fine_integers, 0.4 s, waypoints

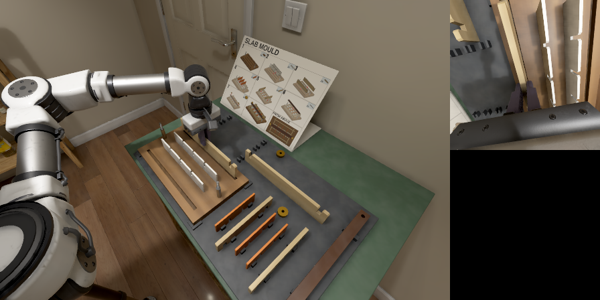R 665 203 89, 0 1 -100, -100 0 0, 9. Base. Camera 412 -240 596, 40 53 -74, 77 -64 -4
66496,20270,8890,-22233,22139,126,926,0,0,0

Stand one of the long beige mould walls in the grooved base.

66437,20150,7955,-22116,22021,287,33,-1,0,0
